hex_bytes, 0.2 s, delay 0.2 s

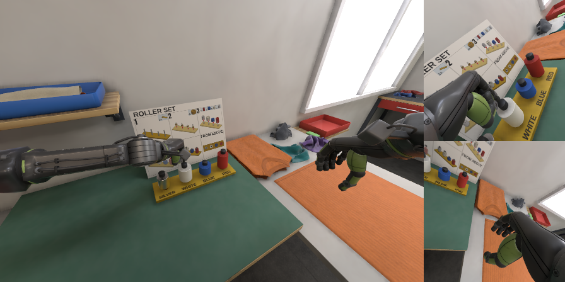R 300 265 267, 0 100 -1, -8 1 100, 49, tips 14 15 124, 21 79 125, 4 79 125, -13 80 122, -28 81 110. L -115 364 453, 14 94 31, -17 33 -93, 0, tips 21 -44 80, 18 -48 125, 6 -44 75, -10 -41 66, -23 -38 60. Base. Head 0 32. Camera 496, 0 52 85, 100 0 0

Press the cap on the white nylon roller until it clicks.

8008008008008008007BB80080080080080080080080080080080080080080080080B80780C800800800FFF800800800800800800800800800800800800800800800800800800800800
